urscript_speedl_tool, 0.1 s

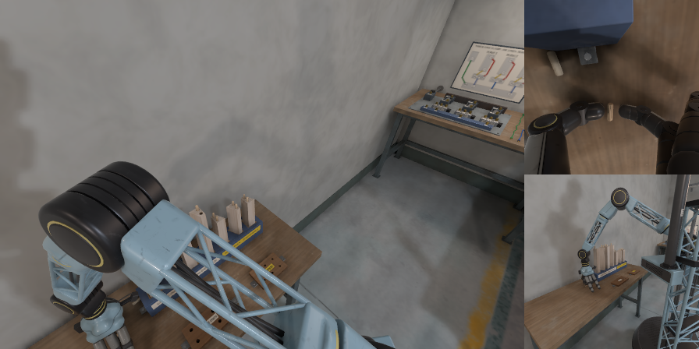R -463 900 271, 3 100 -4, 55 -5 -83, 21, tips 0 -23 158, 30 125 157, 0 21 160, -30 123 159. Base. Camera 908, 0 64 77, 100 0 0

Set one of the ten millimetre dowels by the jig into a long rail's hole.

speedl(in_tool([-0.014, 0.005, 0.019, 0.00, 0.00, 0.00]), a=5)
rq_move(221)
set_thumb([0.000, 0.000, 0.000])
set_index([0.000, 0.000, 0.000])
set_middle([0.000, 0.000, 0.000])
set_ring([0.000, 0.000, 0.000])
set_base([0.000, 0.000, 0.00])
